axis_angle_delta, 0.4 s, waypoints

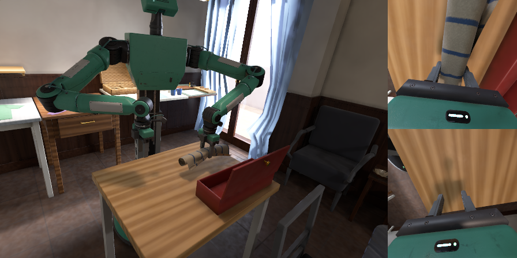R 515 -169 145, 0 0 -100, 97 25 0, 45. L 512 156 92, -3 -1 -100, 97 25 -3, 52. Base. Camera 1326 -336 605, -83 42 -38, 41 91 9

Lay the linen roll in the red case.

right position: 0.0 0.0 0.0
left position: 6.6 3.1 2.3; rotation: -0.18 0.97 -0.15 3.2; gripper: 4.5
base: 0.0 0.0 0.0
